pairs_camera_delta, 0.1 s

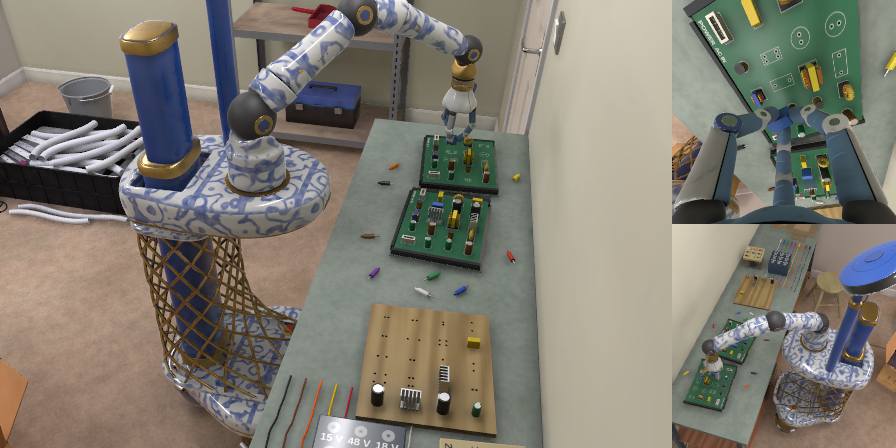R 331 -245 1690, -2 79 61, 48 54 -69, 14, tips 0 -15 146, 13 7 146, -13 7 146. Base. Camera 940, 0 -79 -61

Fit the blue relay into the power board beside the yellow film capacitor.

position x=+11 y=-19 z=+43 rotation rx=-0.1 ry=+5.1 rz=+3.5 grip=-14 thumb thumb_x=+0 thumb_y=+6 thumb_z=-3 index index_x=-8 index_y=-4 index_z=-4 middle middle_x=+8 middle_y=-5 middle_z=-4 | base forward=+0 left=+0 turn_left=+0.0
